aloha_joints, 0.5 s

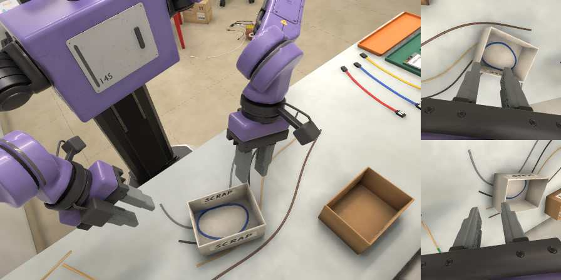R joints 144 68 43 125 93 69 -139, 453 -199 156, 22 36 -90, 18 90 40, 33. L joints 107 25 79 88 -49 -80 -113, 548 -2 156, 13 -32 -94, -30 -92 27, 34. Torso joints 666. Camera 711 -197 591, -50 35 -79, 69 71 -12
[1.875, 0.436, 1.381, 1.530, -0.847, -1.392, -1.978, 0.36, 2.505, 1.181, 0.759, 2.181, 1.625, 1.207, -2.424, 0.35, 0.666]

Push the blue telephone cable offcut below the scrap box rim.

[1.876, 0.457, 1.381, 1.542, -0.843, -1.391, -1.988, 0.36, 2.506, 1.181, 0.759, 2.182, 1.624, 1.208, -2.423, 0.35, 0.666]
